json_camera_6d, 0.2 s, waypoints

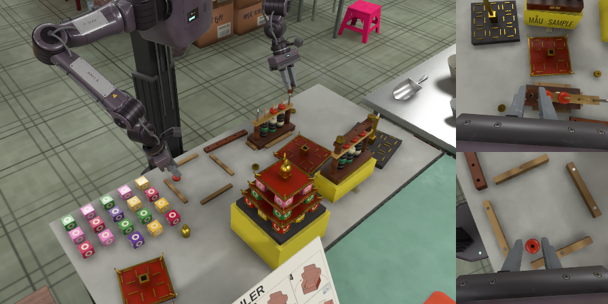R -175 59 1338, 40 57 71, 33 64 -70, 31. L 230 -242 1445, 32 90 30, -78 42 -47, 20. Base. Camera 1812, 0 -74 -67
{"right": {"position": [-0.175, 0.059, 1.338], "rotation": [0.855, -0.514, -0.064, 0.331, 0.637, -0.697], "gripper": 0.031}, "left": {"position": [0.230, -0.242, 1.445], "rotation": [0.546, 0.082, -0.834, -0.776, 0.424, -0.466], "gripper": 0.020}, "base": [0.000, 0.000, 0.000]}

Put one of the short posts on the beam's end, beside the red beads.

{"right": {"position": [-0.175, 0.059, 1.338], "rotation": [0.855, -0.514, -0.064, 0.331, 0.637, -0.697], "gripper": 0.031}, "left": {"position": [0.229, -0.240, 1.447], "rotation": [0.546, 0.082, -0.834, -0.776, 0.424, -0.467], "gripper": 0.000}, "base": [0.000, 0.000, 0.000]}
